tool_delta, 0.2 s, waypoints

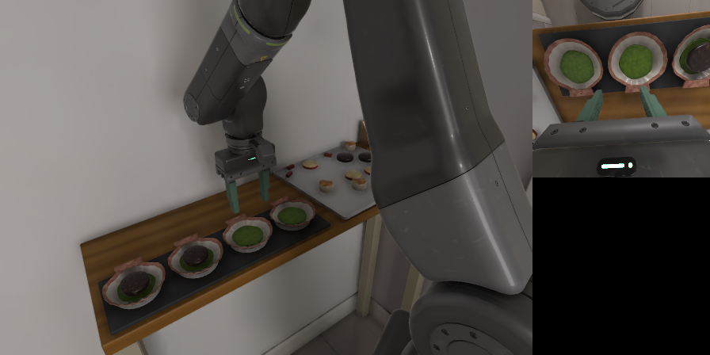R -56 374 565, -1 100 1, -84 0 -54, 61. Base. Camera 443, -3 49 87, 100 6 0

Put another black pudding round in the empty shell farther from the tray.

R485448501500499500500 B500500500
